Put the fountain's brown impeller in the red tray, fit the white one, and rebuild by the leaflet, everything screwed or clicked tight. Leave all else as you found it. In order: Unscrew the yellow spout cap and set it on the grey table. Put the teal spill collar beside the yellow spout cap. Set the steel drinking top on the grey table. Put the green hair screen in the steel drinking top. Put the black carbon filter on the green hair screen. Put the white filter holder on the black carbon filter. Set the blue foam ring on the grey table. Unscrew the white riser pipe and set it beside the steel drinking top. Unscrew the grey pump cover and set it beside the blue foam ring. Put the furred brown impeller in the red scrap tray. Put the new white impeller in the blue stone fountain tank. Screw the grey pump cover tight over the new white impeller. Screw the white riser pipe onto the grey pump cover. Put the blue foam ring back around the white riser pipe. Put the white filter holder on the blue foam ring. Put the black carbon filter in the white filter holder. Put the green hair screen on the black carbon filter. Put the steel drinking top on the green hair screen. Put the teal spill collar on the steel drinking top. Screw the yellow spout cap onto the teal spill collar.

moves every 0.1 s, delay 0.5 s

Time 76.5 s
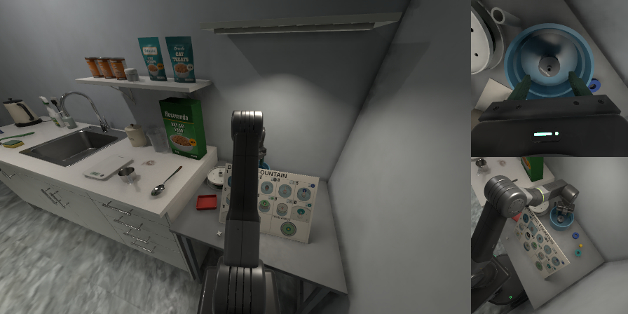C535 R532656447500600500587500549076e510553368

R500523499
R500514499
R500507498
R500502499
hold
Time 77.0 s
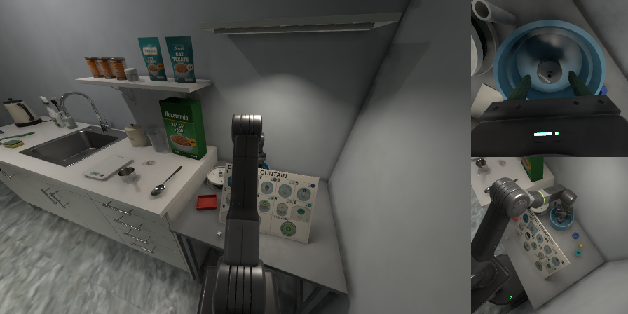C535 R532670446500600500587500549076e510559373

R499499499500500500460
R499499499500500500460
R500499499500500500460
hold
hold
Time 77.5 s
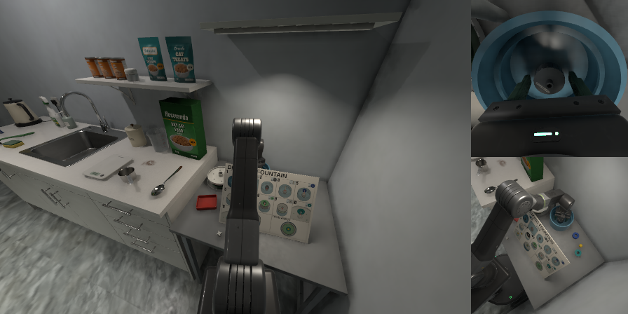C535 R532675446500600500587500549076e510562374

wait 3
R499499499500500500460
R500499499500500500490
R500499499500500500490
R500499499500500500490
hold
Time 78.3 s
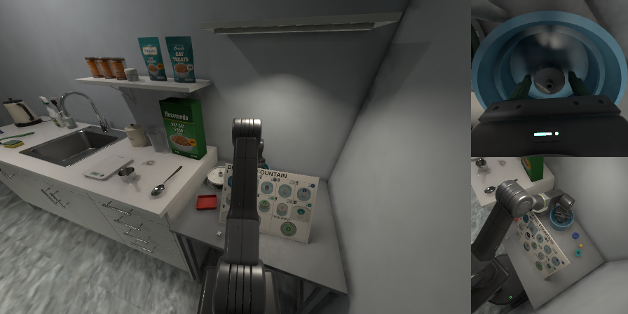C535 R532675446500600500587500549056e510562374

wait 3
R499499499500477500500
R499499499500454500500
R499499499500447500500
R500499499500446500500
R500499499500446500500
R499499499500447500500
R499499499500447500500
R499499499500447500500
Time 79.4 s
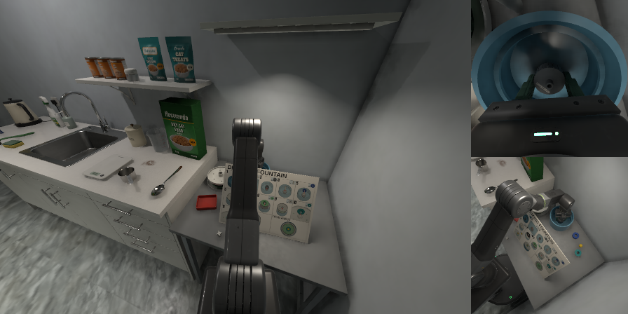C535 R532675446500600500557500582056e510561374

R499499499500447500500
R499499499500447500500
R500499499500447500500
R500499498500446500500
R500499498500446500500
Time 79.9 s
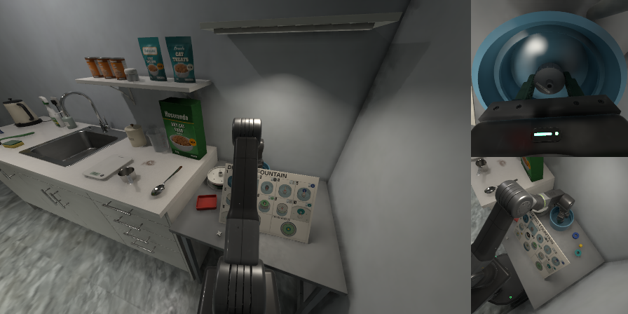C535 R532674446500600500460500591056e510561374

R500499498500447500500
R500499498500447500500
R500499498500447500500
R500499499500447499500
R500499499500447499500
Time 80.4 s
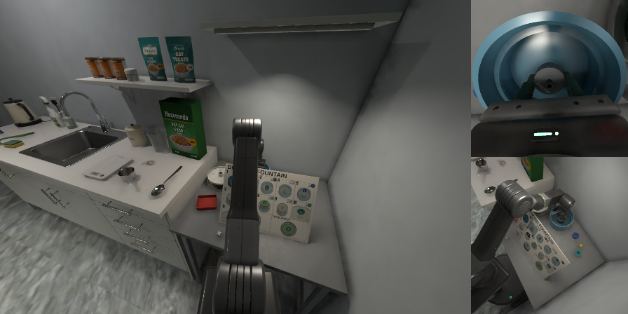C535 R532674446500600500401500512056e510561374

R500499499500447500500
R500499499500447500500
R500499499500447499500
R500499499500446500500
R500499499500446500500
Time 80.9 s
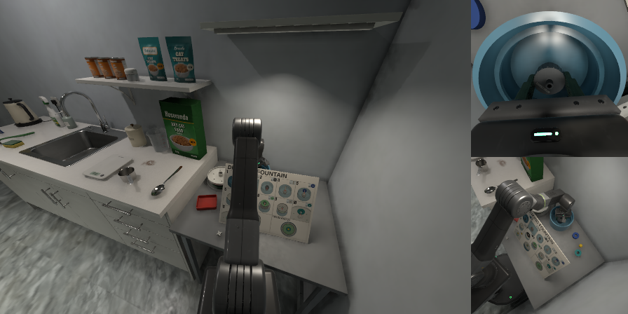C535 R532674446500600500446500416056e510561374

R500499499500447500500
R500499499500447500500
R500499499500451500513
R500499499500470500500
R500499499500489500500
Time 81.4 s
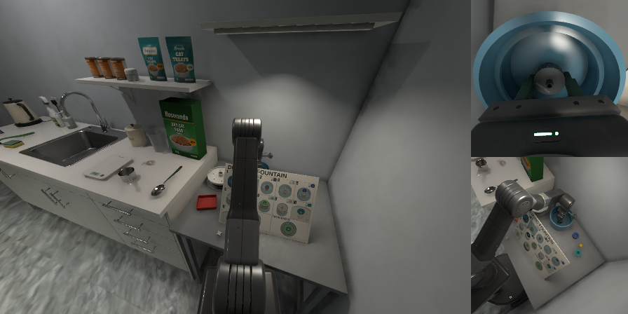C535 R532674446500600500535500406056e510561374

hold
hold
hold
R500499500500504500500
R500499500501523500500
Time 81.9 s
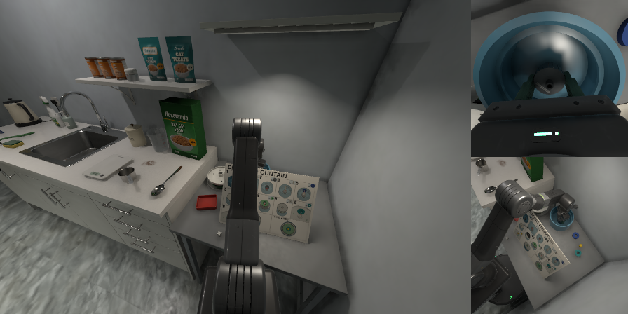C535 R532674446500600500591500458056e510561374

R500499499501543500500
R500499499500551500500
R500499499500553500500
R500500499500553500500
R499499499500552500500
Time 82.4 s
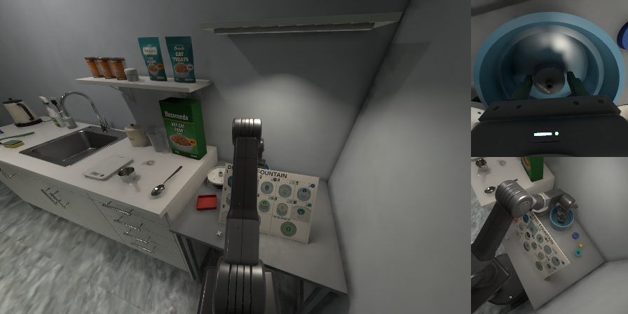C535 R532674447500600500588500452069e510561374

R499499499500553500500
R500499499500553500500
R500499499500552500500
R500499499500553500500
R500499499500553500500
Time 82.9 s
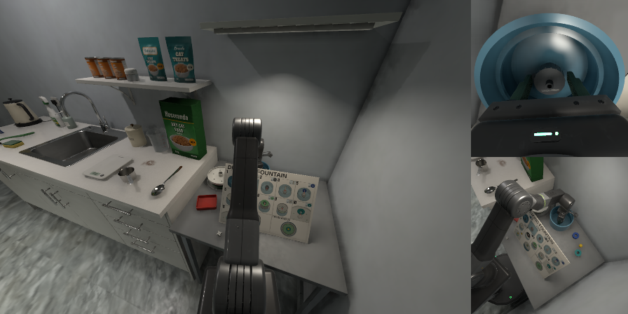C535 R532674446500600500508500400069e510561374

R500499499500553500500
R500500499500553500500
R499500499500552500500
R499499499500552500500
R500499499500553500500
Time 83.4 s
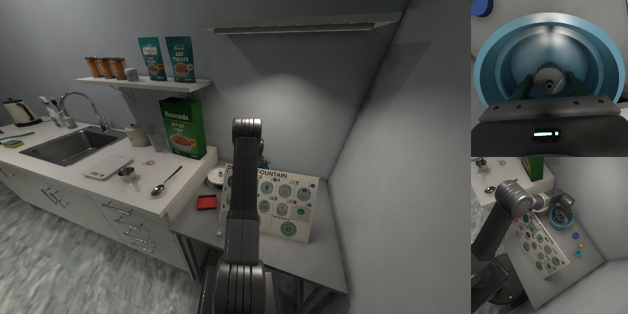C535 R532674446500600500419500441069e510561374

R500499500501553500500
R500499500501553500500
R500499499500552500500
R500499499500552500500
R500499499500553500500
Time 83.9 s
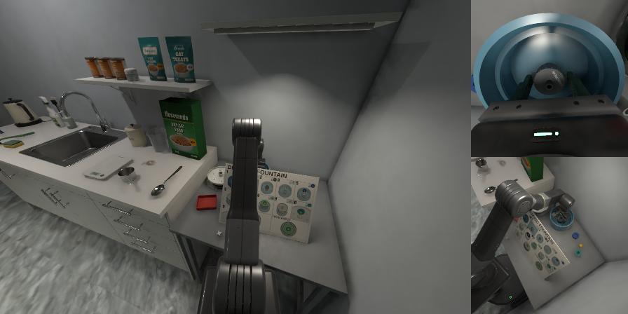C535 R532674446500600500407500537069e510561374

R500499499500553500500
R500499499500553500500
R500499499501553500500
R500499499501553500500
R499499499500552500500
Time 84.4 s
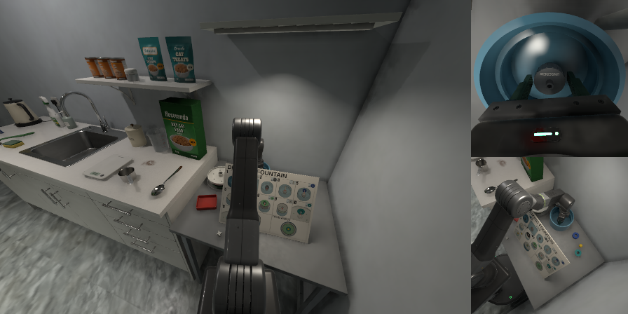C535 R532674446500600500482500598069e510561374

R499500499500552500500
R500500499500549500500
R500499499500530500500
R500499500500510500500
hold
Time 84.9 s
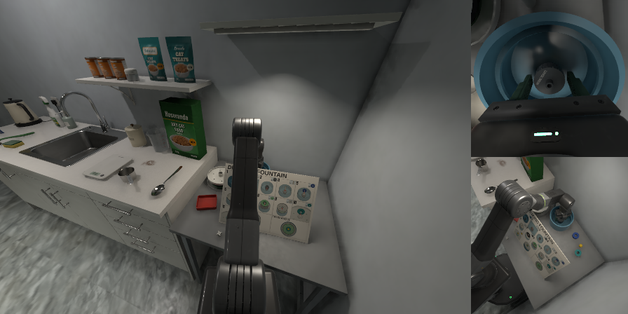C535 R532674446500600500575500566069e510561374

R500499499500500500460
R500499499500500500460
R500499499501500500460
hold
R499499499500500500460
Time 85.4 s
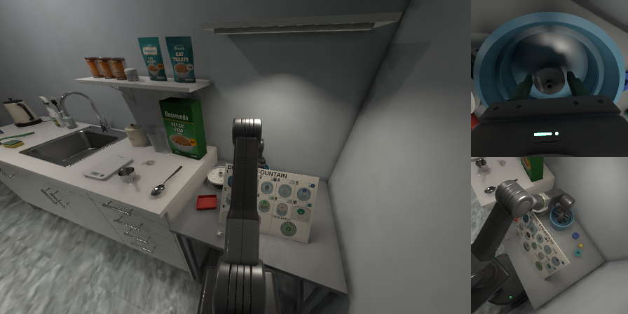C535 R532674446500600500599500515069e510561374

R500499499500500500490
R500499499500500500490
R500499499500500500490
hold
hold
hold
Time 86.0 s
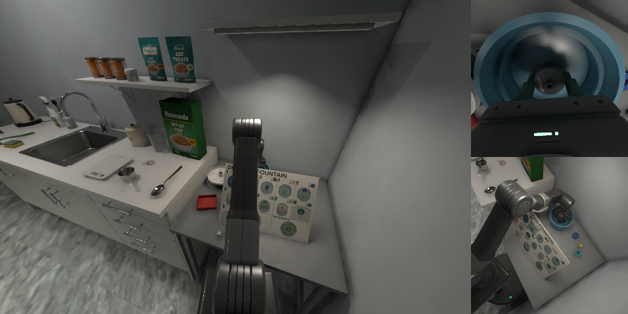C535 R532674446500600500599500515056e510561374

hold
R500499499500477500500
R500499499500454500500
R500499499500447500500
R500499499500447500500
R500499499500447500500
R500499499500447500500
R500499499500447500500
R500499499500446500500
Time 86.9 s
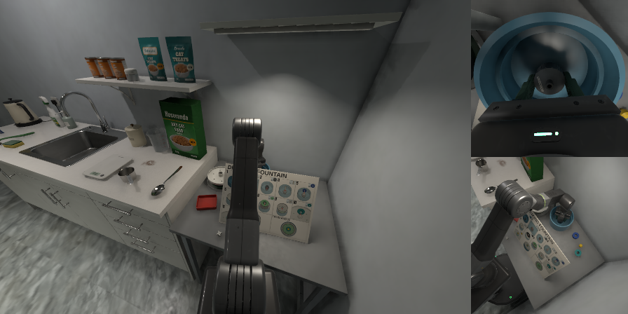C535 R532674446500600500583500556056e510561374

R500499499500446500500
R500499499500447500500
R500499499500447500500
R500499499500447500500
R500499499500447500500
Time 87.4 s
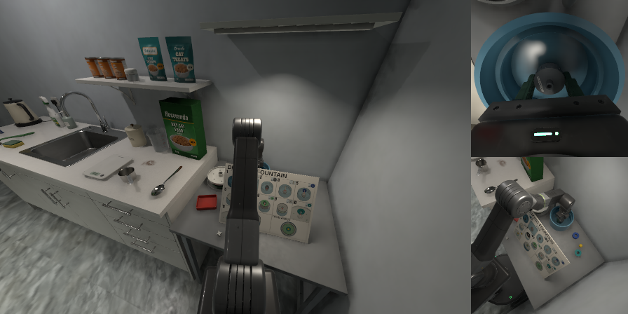C535 R532674446500600500495500600056e510561374

R500499499500447500500
R500499499500446500500
R500499499500446500500
R500499499500447500500
R500499499500447500500
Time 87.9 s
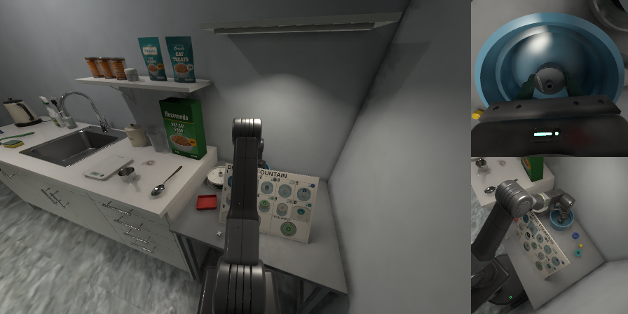C535 R532674446500600500412500547056e510561374

R500498499500447500500
R500497499500447500500
R500497499500447500500
R500496499500450500500
R500497499500469500500
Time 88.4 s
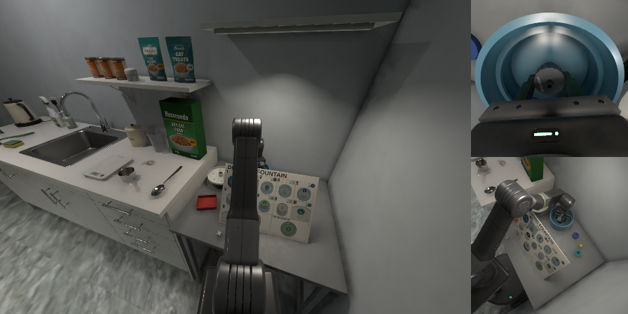C535 R532674446500600500420500440056e510561374

R500499499500490500500
hold
hold
R499489499
R499477499
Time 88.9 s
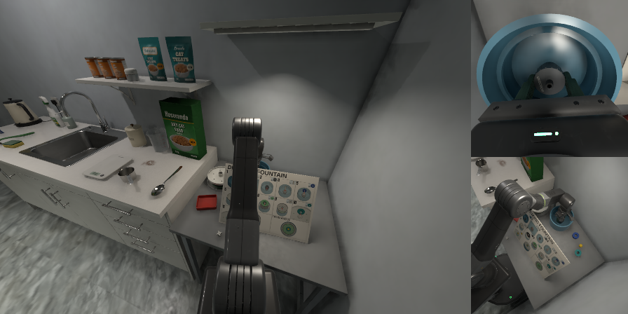C535 R532673446500600500494500400056e510560374

R500463499
R502455498
R510461494500504500500
R521474488500508500500
R534488482500512500500
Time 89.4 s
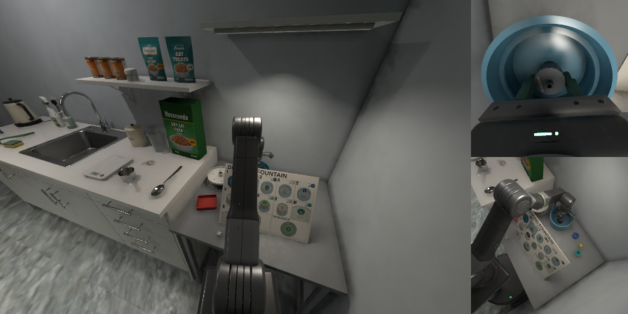C535 R532666446500600500495500400056e510558372

R543496477500516500500
R546500475500518500500
R545502476500518500500
R541512478499518500500
R535524480500518500500
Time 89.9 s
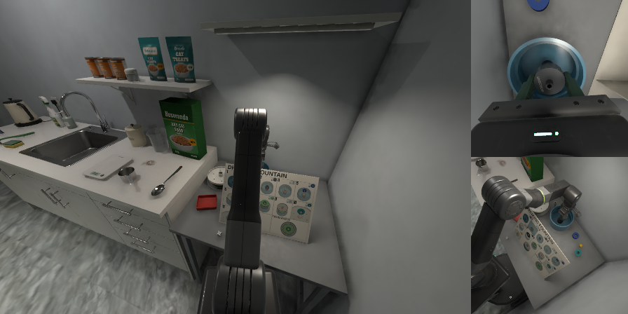C535 R544651441500600500481500402056e514549364

R529534483500517499500
R525538486500516499500
R519535489500514500500
R514528492500511500500
R508521495500506499500
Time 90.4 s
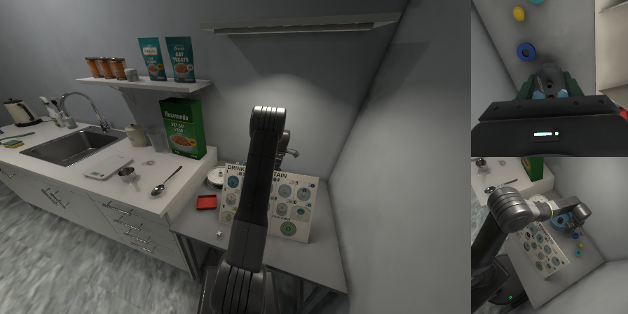C535 R566659429499600500448500414056e527549361

R503516497
R501507498
hold
hold
hold
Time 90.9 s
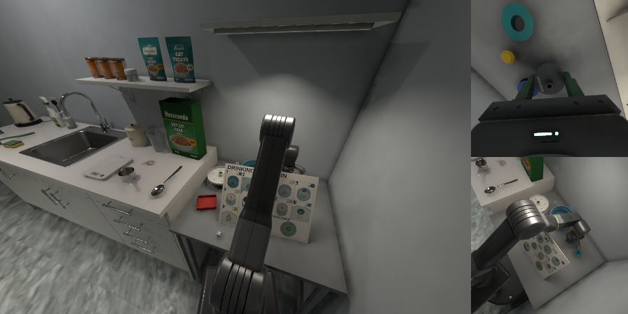C535 R575676425500600500432500426056e534557366

hold
hold
R498499500
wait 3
R499503498
R499506498501501500500
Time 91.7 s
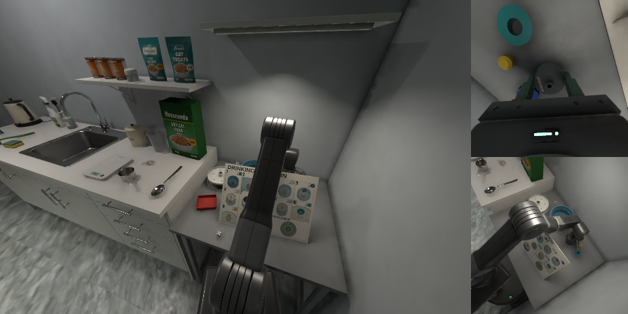C535 R575677424500600500433500426056e535558366

R500506499
R500504499500500500516
hold
hold
hold
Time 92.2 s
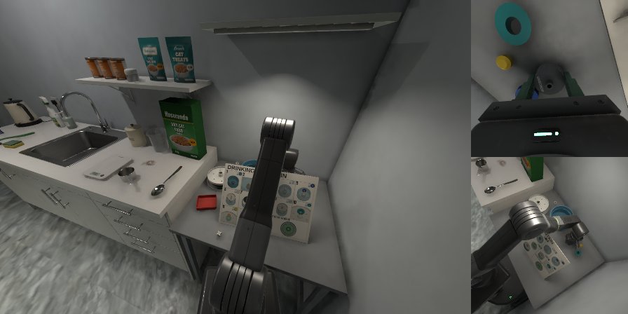C535 R575679424500600500432500427056e535559367

hold
hold
R499490499
R499479499
R497469500
